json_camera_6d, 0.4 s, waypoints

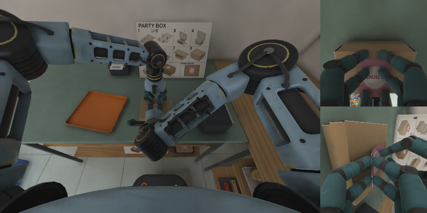R -19 20 501, 1 -33 94, 0 -94 -33, 0, tips 19 -9 130, 19 4 128, -19 4 129, -19 -8 130. L -20 -34 543, 0 58 82, 100 3 -2, 14, tips 18 15 131, 19 -15 131, -19 -15 132, -19 16 132. Base. Head 0 54. Camera 511, 0 -58 -81
{"right": {"position": [-0.019, 0.020, 0.501], "rotation": [-1.000, -0.004, 0.007, 0.001, -0.944, -0.330], "gripper": 0.000, "thumb": [0.019, -0.009, 0.130], "index": [0.019, 0.004, 0.128], "middle": [-0.019, 0.004, 0.129], "ring": [-0.019, -0.008, 0.130]}, "left": {"position": [-0.020, -0.034, 0.543], "rotation": [0.041, -0.815, 0.578, 0.999, 0.033, -0.024], "gripper": 0.014, "thumb": [0.018, 0.015, 0.131], "index": [0.019, -0.015, 0.131], "middle": [-0.019, -0.015, 0.132], "ring": [-0.019, 0.016, 0.132]}, "base": [0.000, 0.000, 0.000], "head": [0.001, 0.949]}

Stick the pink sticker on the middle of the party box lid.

{"right": {"position": [-0.019, 0.020, 0.501], "rotation": [-1.000, -0.004, 0.008, 0.001, -0.944, -0.331], "gripper": 0.000, "thumb": [0.019, -0.005, 0.129], "index": [0.019, -0.003, 0.124], "middle": [-0.019, -0.004, 0.124], "ring": [-0.018, -0.001, 0.127]}, "left": {"position": [-0.020, -0.020, 0.549], "rotation": [0.041, -0.814, 0.579, 0.999, 0.034, -0.023], "gripper": 0.014, "thumb": [0.018, 0.015, 0.130], "index": [0.019, -0.015, 0.131], "middle": [-0.019, -0.015, 0.131], "ring": [-0.019, 0.015, 0.131]}, "base": [0.000, 0.000, 0.000], "head": [0.002, 0.948]}
